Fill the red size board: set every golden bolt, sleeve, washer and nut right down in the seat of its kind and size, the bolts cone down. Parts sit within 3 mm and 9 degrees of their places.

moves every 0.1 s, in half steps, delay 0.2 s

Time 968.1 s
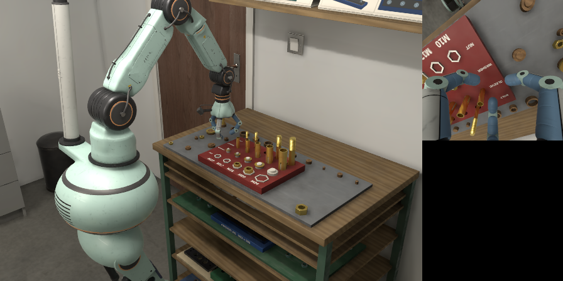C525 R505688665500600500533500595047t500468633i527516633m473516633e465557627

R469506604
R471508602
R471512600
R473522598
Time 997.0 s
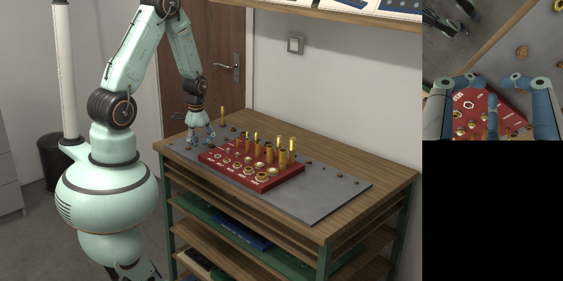C525 R475694658501600500558500582026t500479633i518510633m482511633e455552628

R421502574502522502500
R423506572502520502500
R427512567502518502500
R443524550500512502500
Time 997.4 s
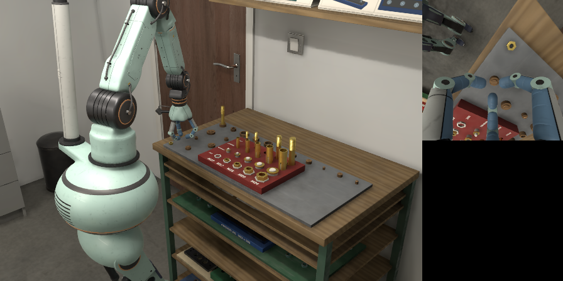C525 R460694672501600500569499573026t500479633i518510633m482511633e446553637

R460532535500508502500
R479532519
R492524507
R498514502
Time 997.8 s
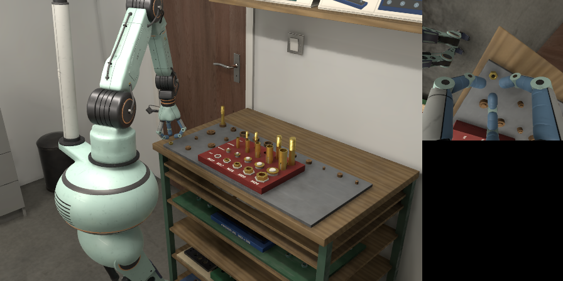C525 R451700681500600499574500568026t500479633i518510633m482511633e442559645

R500510500
hold
hold
R500500500
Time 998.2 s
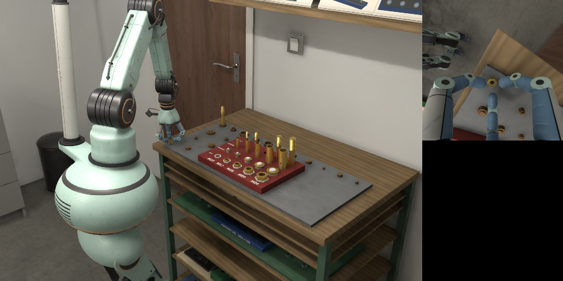C525 R450703681500600500574500568026t500479633i518510633m482511633e442560646

R500506500
R500512500
R500516500
R500516500t500506500i495497500m505497500
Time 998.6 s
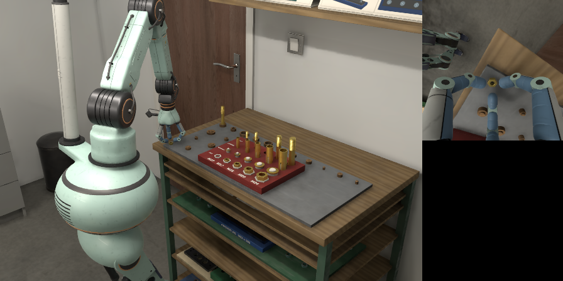C525 R450704681500600500574500568026t500479633i518510633m482511633e443561647

R500512500
R500506500
Rt500504500i495497499m505497499
Rt500504500i495497499m505497499
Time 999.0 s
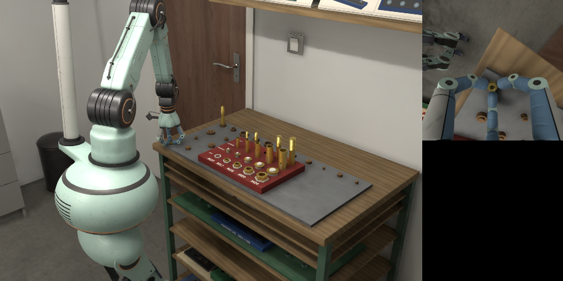C525 R450706681500600500574500568016t500485633i514508633m486508633e443563649

Rt500499500i495497500m500500499
Rt500500499i498499498m502499498
Rt500502497i496498496m505497496
hold
Rt500503499i498499498m504497498
R500494500i497498498m504497498
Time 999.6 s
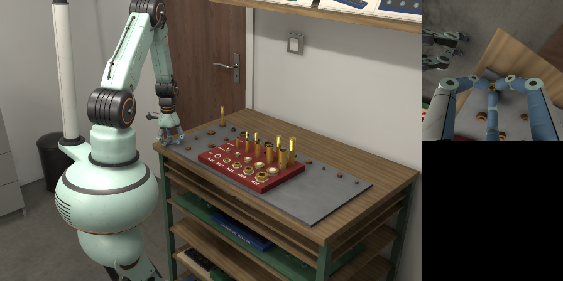C525 R450706681500600500574500568012t500486632i511506632m487507632e443563649

R502486498
R509474491500498500500t500503498m504497497
R521466483500494500500i496498498
R542466465500488500500
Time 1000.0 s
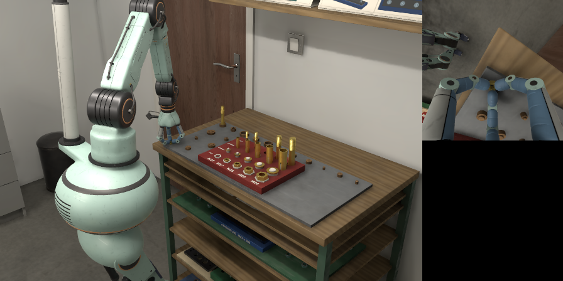C525 R451704680500600500573500568011t500486633i511506632m488507632e443561646

R561470448500482500500
R572480437500478500500m505497497
R579486432500476498500
R581490430498476498500
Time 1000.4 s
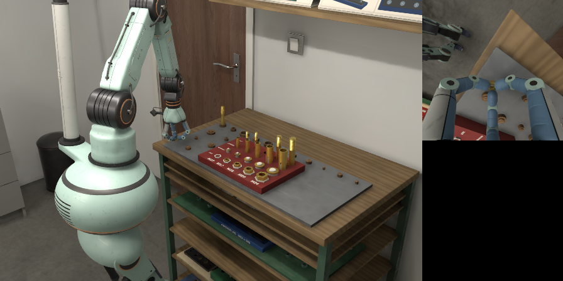C525 R461697672500600501566500575011t500486632i511506632m488507632e449555637

R583492430498474498500
R579494430498474500500
R579492430500476498500
R579492430500476498500
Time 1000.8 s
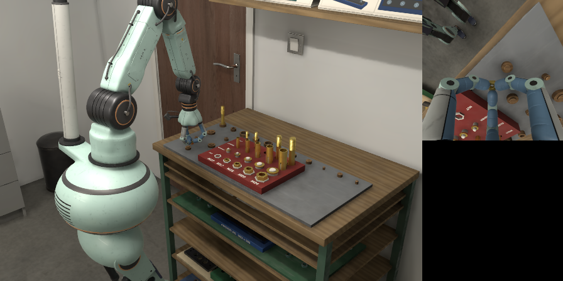C525 R478695657500600501551500586011t500486632i511506632m488507632e458553627

R576492435498478498500
R564498445498484498500
R549506458498490498500
R530512474
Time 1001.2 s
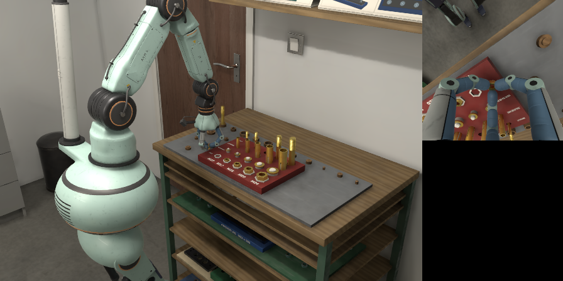C525 R494693642500600501536499593011t500486632i511506632m488507632e465552619

R517514487
R506512496
R500510500
hold
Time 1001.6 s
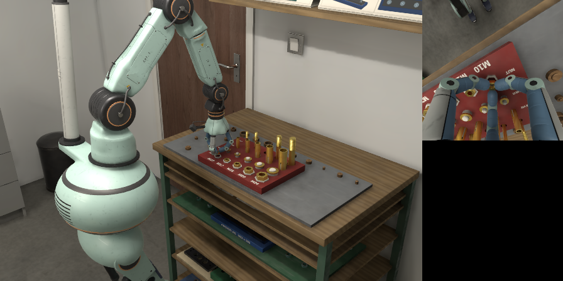C525 R500696637500600500533500594011t500486632i511506632m488507632e469554618

hold
hold
R500500500
R500504500
R500506500
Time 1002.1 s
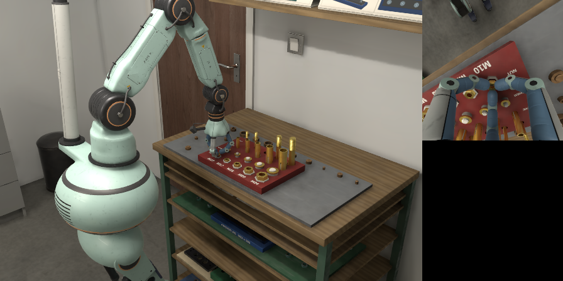C525 R500697637500600500533500594011t500486632i511506632m488507632e469555618

R500506500
R500504500
R500504500
R500506500t500504497i497497498m504496497
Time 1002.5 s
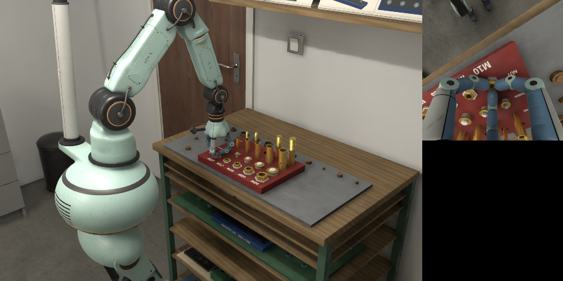C525 R500698637500600500533500594011t500486632i511506632m488507632e470556619

R500506500
R500504500
hold
R500500500
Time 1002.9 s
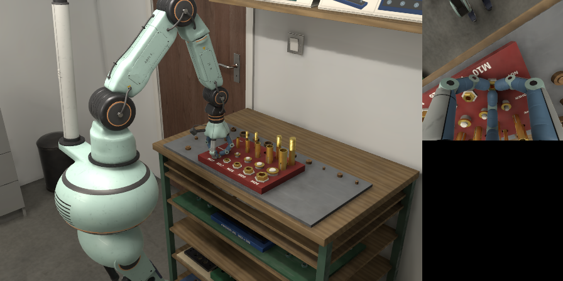C525 R500699637500600500533500594011t500486632i511506632m488507632e471556619

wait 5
Rt500503498m503497498
Rt500501499i499499499m501499499
Rt500499500i501500500m499500500
Rt500497500i503502500m497502500
Rt500496500
Rt500497500i504503500m497502500
hold
hold
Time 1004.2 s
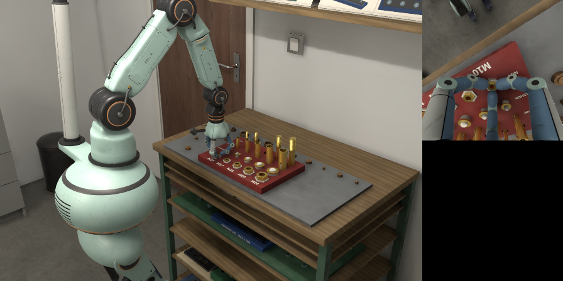C525 R500699637500600500533500594018t500482632i514508632m485508632e471556619

hold
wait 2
R500494500
R498486502t500496500i503502500m497502500
R499474510
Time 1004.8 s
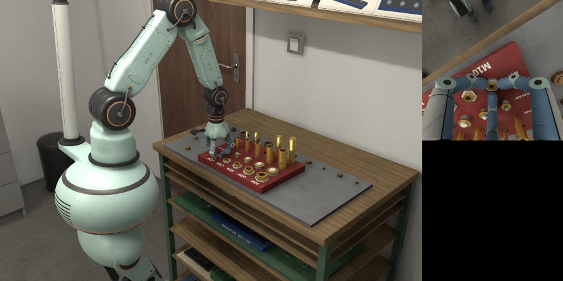C525 R500698637500600500533500594020t500482632i516509632m484509632e470556619

R502462524
R503460550
R505462574
R507470594500498502500
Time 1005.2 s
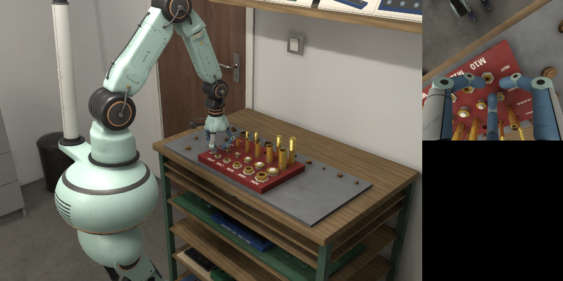C525 R500691643501600500533500594027t500478632i519511632m481511632e466552619

R507478604
R507484602
R507484604
R507484604
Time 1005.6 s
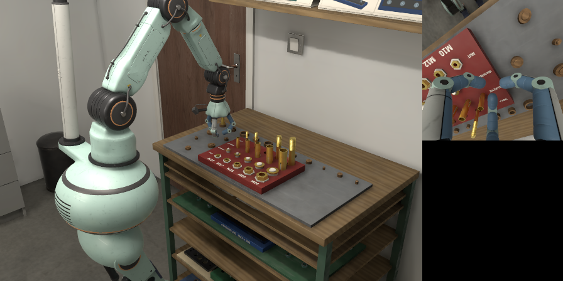C525 R502686664500600500532500595028t500478632i519511632m481511632e463555626

R507484606
R509484606
R509484604
R507484604
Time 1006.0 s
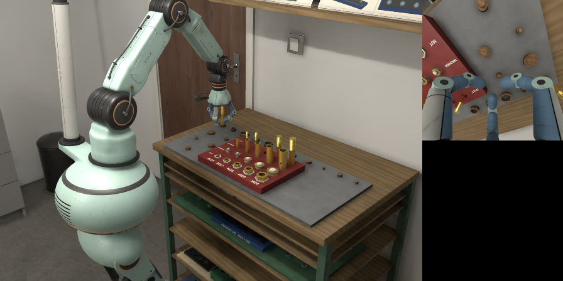C525 R504682687500600500532501595028t500478632i519511632m481511632e463562636

R507484604
R507484604
R507486598
R506492586
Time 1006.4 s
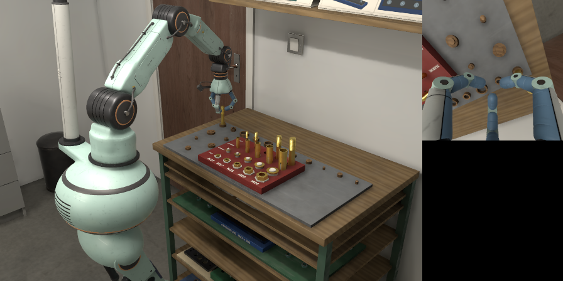C525 R505679709500600500532501595028t500478632i519511632m481511632e463573647

R505502566
R503510542
R501514520
R502512506
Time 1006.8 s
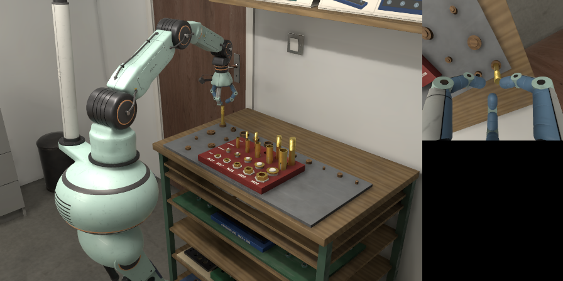C525 R506679724500600500532501595028t500478632i519511632m481511632e464585655

R502508502
R500506500
hold
R500500500
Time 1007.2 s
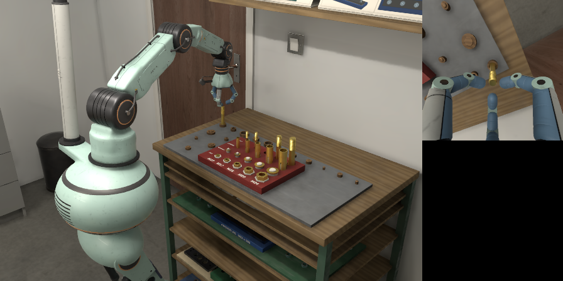C525 R507681725500600500532500595028t500478632i519511632m481511632e464587655

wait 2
R500506500
R498514500
R498522500
R500526500
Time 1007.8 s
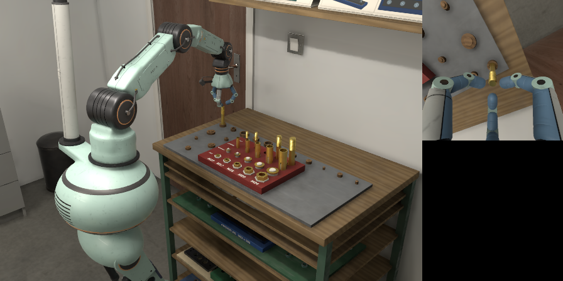C525 R507682725500600500532500595028t500478632i519511632m481511632e464588656

R500524500
R500520500t500505500i496498500m504498500
R500514500
R500508500i496498500m504498500
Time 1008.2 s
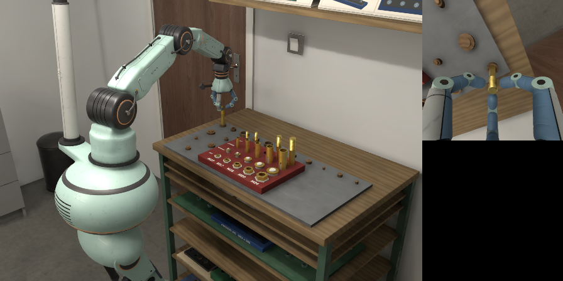C525 R506687725500600500532500595028t500478632i519511632m481511632e465590656

Rt500503500i496497500m504498500
Rt500503500i496497500m504498500
Ri496497500m504498500
Rt500504500i496498500m504497500
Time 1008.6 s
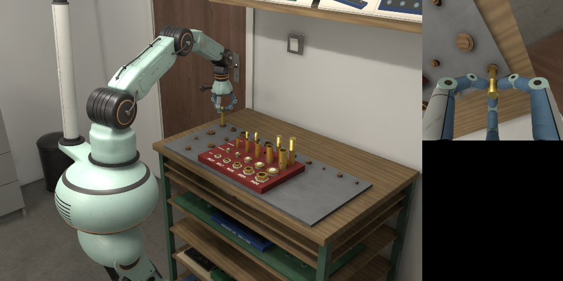C525 R506688725500600500532500595017t500483632i514508632m486508633e465590657

Rt500501501i500501500m500500499
Rt500502498i495498496m505497496
Rt500506495i490494492m511494492
R500496500t500509493i486491489m515492489
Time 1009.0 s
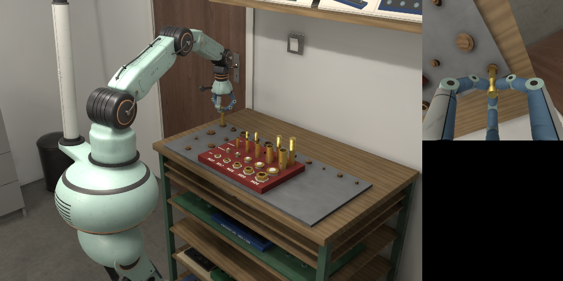C525 R506688725500600500532500595013t500486633i512507633m487507633e465590657

R500486500i487492490
R500476500m513493490
R500470500
R502462496
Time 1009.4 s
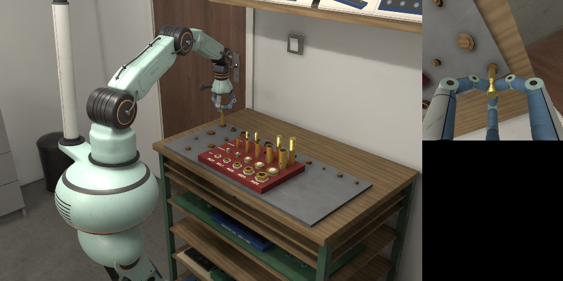C525 R506686725500600500532500595010t500486631i511506632m489506632e465589656

R507454489500498500500
R516446469500494500500
R526440448500492500500
R535446429500488500500
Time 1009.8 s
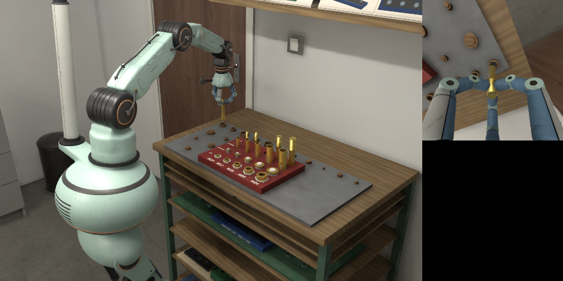C525 R508676722500600500530500595010t500486631i511506632m489506632e464583653

R542460419498486500500
R546470413498484500500
R546476409498484500500
R548480406498484500500
